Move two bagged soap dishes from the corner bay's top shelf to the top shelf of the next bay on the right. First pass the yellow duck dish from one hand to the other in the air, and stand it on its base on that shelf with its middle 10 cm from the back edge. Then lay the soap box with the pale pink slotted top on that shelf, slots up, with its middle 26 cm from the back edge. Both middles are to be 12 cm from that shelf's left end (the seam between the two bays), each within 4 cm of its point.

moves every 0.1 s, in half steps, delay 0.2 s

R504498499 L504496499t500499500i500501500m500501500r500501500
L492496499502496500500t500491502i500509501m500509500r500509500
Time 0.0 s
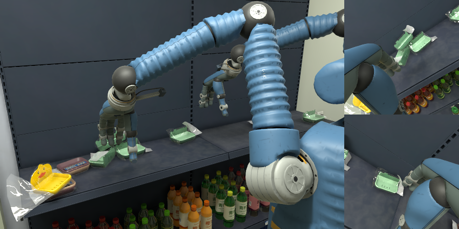C517 R550597596500600500451500587153t526483696i537667699m507668700r478668694e668496533 L453605492500600500548500413153t526517696i537333699m507332700r478331694e561495466

L474498501502492498500t500488502i500513501m500512500r500512500
R504496499 L449502501504484497500t500484501i500513500m500512500r500512500
L427504503507480495500t500489500i500512500m500512500r500512500
L405506502511472493500t500491499i500512500m500512500r500512500
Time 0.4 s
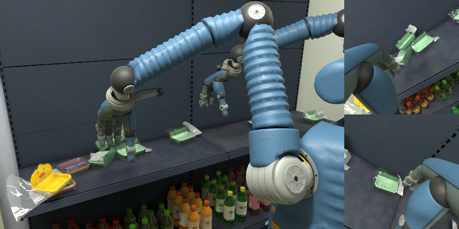C517 R550597596500600500451500587153t526483696i537667699m507668700r478668694e668496533 L450605492501600501551500414137t527507698i537345700m507343700r478342694e560495466

L389506504513468494500t500489500i500513500m500512500r500512500
L379506502513464494500t499488500i500512500m500512500r500512500
L376508504513464494500t499488500i500512500m500512500r500512500
L376506504513462496500t500490500i500512500m500512500r500512500e399542513
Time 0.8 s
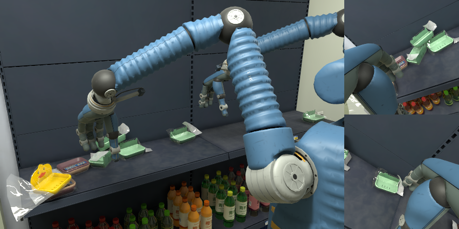C517 R550597596500600500451500587153t526483696i537667699m507668700r478668694e668496533 L433607493506600507564501424106t527492698i537361700m507358700r478357694e546498468

L376506504515462496500t500491500i500512500m500512500r500512500
L374506504514462498500t500491500i500512500m500512500r500512500
L374506504514462498500t500491500i500505500m500512500r500512500
L378508504514462498500t500491500i500505500m500505500r500505500
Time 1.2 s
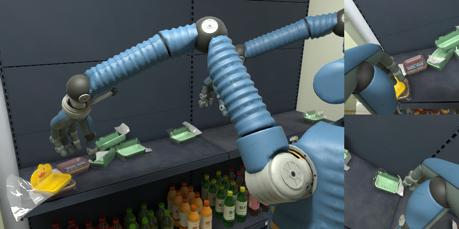C517 R550597596500600500451500587153t526483696i537667699m507668700r478668694e669496533 L411608494510598515580501439078t526479698i537377700m507374700r478373694e529504469

L384506505512464498500t500491500i500503500m500505500r500504500
L395504504512466500500t501495499i500506499
L407502504510470499500t500498500i500501500m500502500
L421502504510472501500t500495499i500503499m500502499
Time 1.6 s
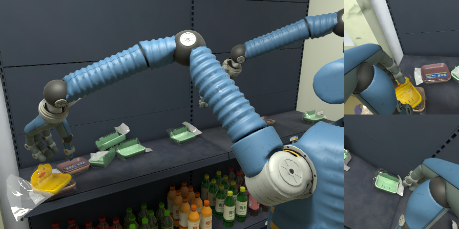C517 R550597596500600500451500587153t526483696i537667699m507668700r478668694e669496533 L389611495511596524591500458058t526468698i537384700m507383700r478382694e513513471

L433500503508476501500t501486498i500507499m500504499
L445500501508480503500t500500501i500499500m500499500
L459498503506486503500t500505501i500496501m500498501
L474498501506490503500t499508501
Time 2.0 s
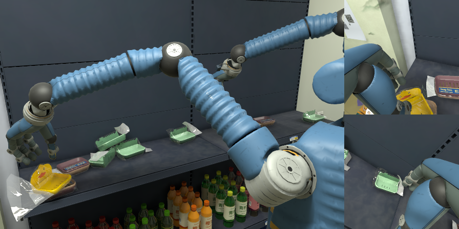C517 R550597596500600500451500587153t526483696i537667699m507668700r478668694e669496533 L374612496510595530596499472044t527458697i537390698m507387699r478383694e504522472

hold
hold
hold
hold
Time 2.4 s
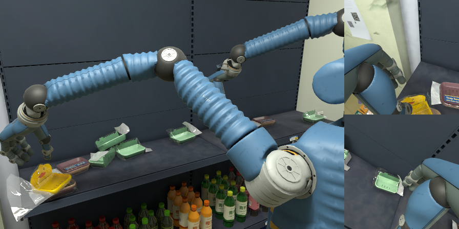C517 R550597595500600500451500587153t526483696i537667699m507668700r478668694e669496533 L369612497508594533597500477056t526466698i537384700m507384700r478383694e500525472

hold
hold
L506494497
L508492497
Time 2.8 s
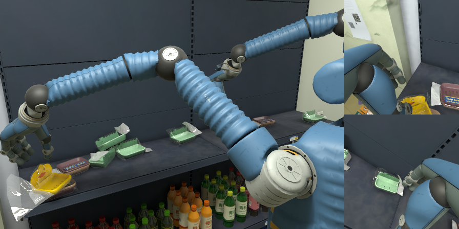C517 R550597596500600500452500587153t526483696i537667699m507668700r478668694e669496533 L369612497507594534598501478056t526466698i537384700m507384700r478383694e500525472

hold
hold
hold
hold
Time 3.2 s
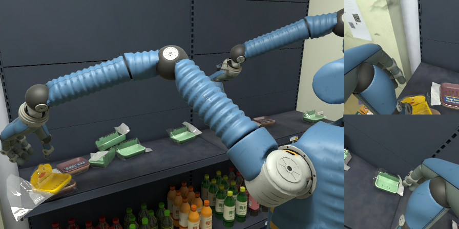C517 R550597595500600500451500587153t526483696i537667699m507668700r478668694e669496533 L369612497507594534598501478056t526466698i537384700m507384700r478383694e501524472

L502500500t500498500m500501500r500501500
L497514504t500494500i500504500m500505500r500505500e476524501
L492530511498500500500e469534504
L494550513t500495500i500505500m500505500r500505500
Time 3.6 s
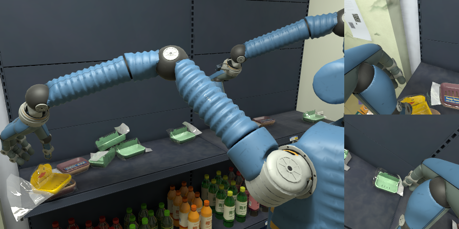C517 R550597596500600500451500587153t526483696i537667699m507668700r478668694e669496533 L369612497507594533598501478055t526465698i537384700m507384700r478384694e501524472

L498562514500500500500t500496500i500504500m500505500r500505500
L504564513t500497500i500504500m500505500r500505500
L507556509t500497500i500504500m500505500r500505500
L507538505t500496500i500504500m500505500r500505500
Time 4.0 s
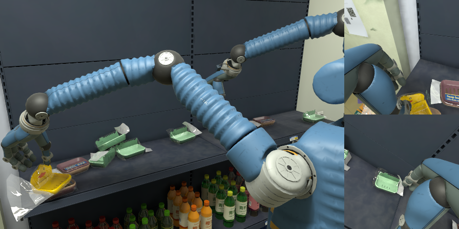C517 R550597596500600500451500587153t526483696i537667699m507668700r478668694e669496533 L368621499508594533597499477042t527459698i537391700m507392700r478391694e498528472

L508526501t500496500i500505500m500505500r500505500
L506512501t500496500i500505500m500505500r500505500
L504504501t500496500i500505500m500505500r500505500
Lt500496500i500505500m500505500r500505500
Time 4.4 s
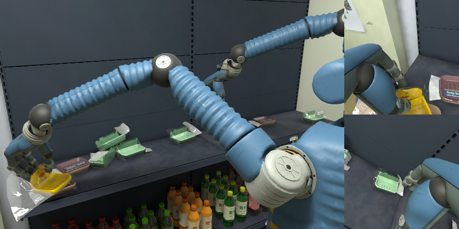C517 R550597595500600500451500587153t526483696i537667699m507668700r478668694e669496533 L368629500508594533597500478031t527455698i537396700m507398700r478397694e496530473

Lt499496500i500505500m500506500r500505500
Lt499496500i500505500m500506500r500505500
Lt500495500i500505500m500506500r500505500
Lt500495500i500505500m500506500r500505500
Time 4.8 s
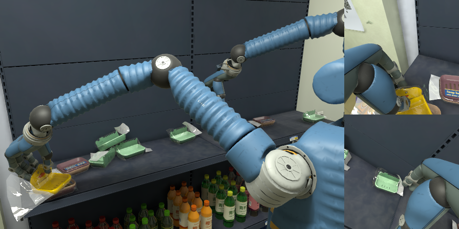C517 R550597596500600500452500587153t526483696i537667699m507668700r478668694e669496533 L368630501508594533597500478020t527450698i537403700m507405700r478404694e496531474

Lt500501500i500505500m500501499r500505500
Lt500494498i500503499m500503498r500505500
Lt501481494i500508497m500505497
Lt503470490i500513495m500508497
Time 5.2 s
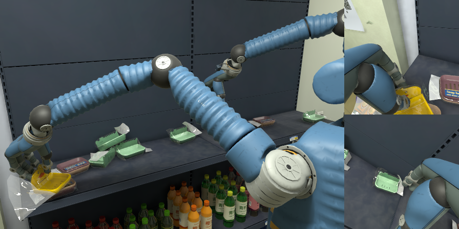C517 R550597595500600500451500587153t526483696i537667699m507668700r478668694e669496533 L368630501508594533597500478015t527449699i537407700m507408700r478410694e496531474

Lt503468489i500516494m500509496r500505498
hold
hold
hold
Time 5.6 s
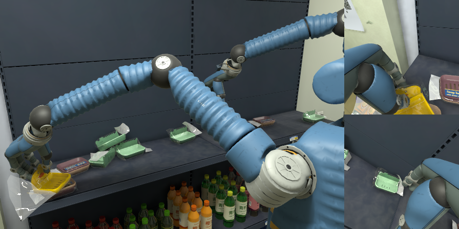C517 R550597596500600500451500587153t526483696i537667699m507668700r478668694e669496533 L368630501508594533597500478011t527446698i537407700m507410699r478412694e496531474

Rt500508502i500492501m500492500r500492500 L506478499i499517494
Rt500511502i500489501m500488500r500488500 L508458501
Rt500510501i500487500m500488500r500488500 L512428504
Rt500503500i500499500m500501500r500495500 L521408509
Rt500512501i500495501m500498500r500495500 L540394521
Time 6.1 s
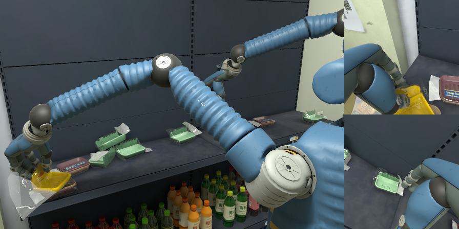C517 R550597596500600500451500587143t527490698i537658700m507660700r478661694e669496533 L368627501508594533597500478011t527446698i537408700m507410699r478413693e497530474

Rt500504500i500497500m500495500 L560396538498504500500
Rm500495500 L578416554498514500500e548474518
Ri500501500m500499500 L590444566498524500500
Rt500512501i500495501m500497500 L599472573500530498500
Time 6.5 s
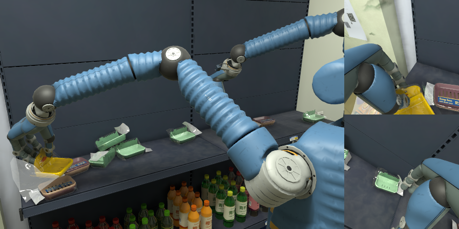C517 R550597595500600500452501587126t527501699i537651700m507655700r478653694e669496533 L373611504507594533597501478011t527446698i537408700m507410699r478413693e505524476

Rt500500499i500499500m500498500 L607488578500532498500t501469489m501508497
Rt500504500i500497500m500498500 L610498581500530498500
Rt500494499i500503499 L616496584501528496500
L618496584501528496500
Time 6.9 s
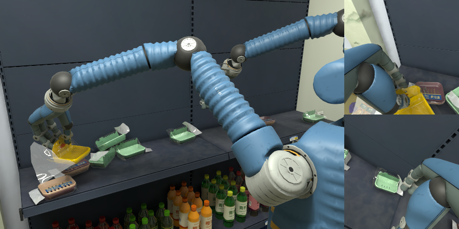C517 R550597596500600499452501587118t527505699i537648700m507651700r478652694e669496533 L389605516511594531593501464011t527446698i537408700m507410699r478413693e516518478

L618496586499528496500e543498524
Rt500498500 L616498584498528498500
L616498586500528498500
L616498584501528496500
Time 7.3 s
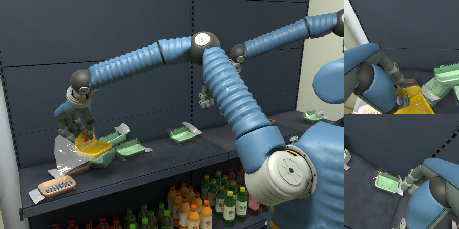C517 R550597596500600500452501587125t527500698i537651700m507651700r478652694e669496533 L409605531516594529586501449011t527446698i537408700m507410699r478413693e528514482

R500498498500500502500 L616498586501528496500
R490500497499500506500 L614498585501528496500
R478502495498498512500 L616498586500528498500
R462506495497498520500 L616498584500526498500
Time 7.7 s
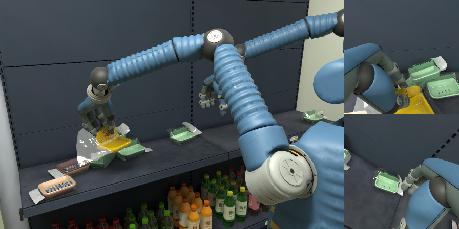C517 R550597596500600500452501587126t526499698i537651700m507651700r478652694e668496533 L428605546521594526577500436011t527446698i537408700m507410699r478413693e539513486

R450510494496498528500 L616498584500526498500e527502510
R437514492496498534500 L616498584500526498500e513492494
R429516491495496540500 L614496583500528498500e499482480
R423518488495496540500 L610494581500526498500e498488488
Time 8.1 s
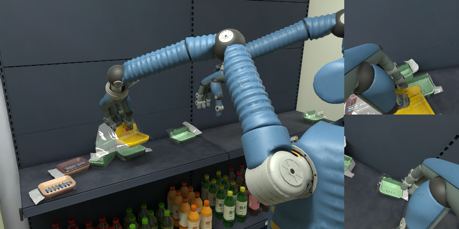C517 R543598595491600498451497587126t526499698i537651700m507651700r478652694e667496534 L448605561525594522566500425011t527446698i537408700m507410699r478413693e549513489

R427516488495498540500 L607494578502526498500e490490487
R435514491493498535500 L600494571502522498500e492500497
R443514491496498532500 L590496564502520498500e486502498
R453512492496498528500 L578494554502518498500e482504500
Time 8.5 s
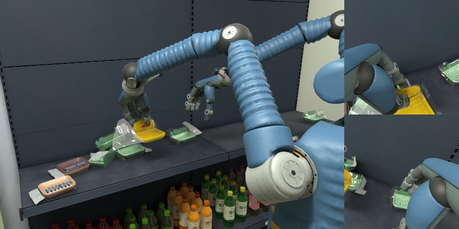C517 R528601594469595494450490586126t527499698i537651700m507651700r478652694e662498533 L467605575528594517553499416011t527446698i537408700m507410699r478413693e552509485

R461510491497500524500 L566494547502516498500e481506506
R469504494498502518500 L550494533502512498500e484512512
R476502495500502514500 L539494525504508499500
R488500496501502508500 L524496513t500469489i499517493m500507497
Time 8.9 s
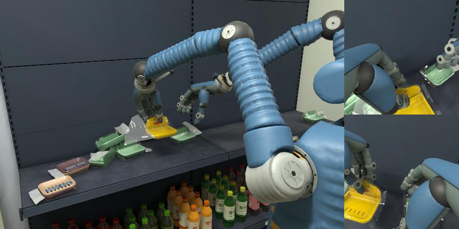C517 R518604592454588489450484585126t527499698i537651700m507651700r478652694e652498525 L481605586530594513543498410011t527446698i537408700m507410699r478413693e552507483

hold
hold
hold
R504498499
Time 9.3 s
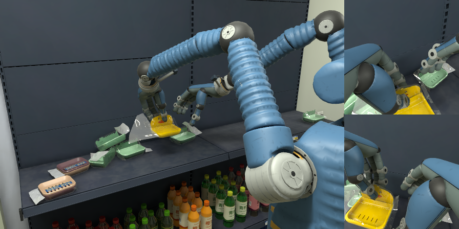C517 R513604592448585489452482586126t527499698i537651700m507651700r478652694e643499516 L485605589531594513540499408011t527446698i537408699m507410699r478413693e553507484

hold
L504496499
R501500496 L504496499
R491508491
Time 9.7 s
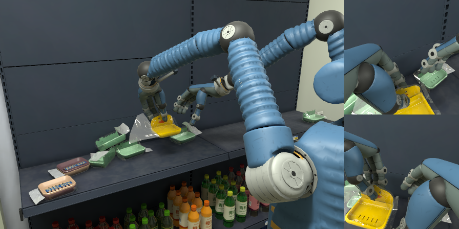C517 R514604592449585490452482586126t527499698i537651700m507651700r478652694e642499515 L485605590532594513540500408011t527446698i537408699m507410699r478413693e553507484

R476520485502498502500
R461534477504496503500
R449540473e420546479
R451538473504498503500e429546489
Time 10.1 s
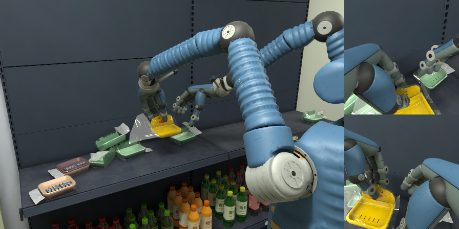C517 R512606591448585489452482586126t527499698i537651700m507651700r478652694e639500514 L485605590532594513540500408011t527446698i537408699m507410699r478413693e553507484

R459532476504500503500e444540499
R474524482503500504500e457534504
R483514488e470528512
R493506493502500502500
